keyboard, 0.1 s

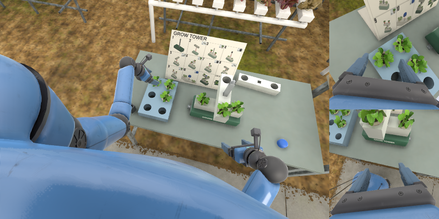R 297 686 167, -7 85 53, 99 0 13, 80. L -70 779 593, 48 83 29, 51 0 -86, 85. Base. Camera 891, 0 90 44, 100 0 0

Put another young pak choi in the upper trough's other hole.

L> d3 f10 w2
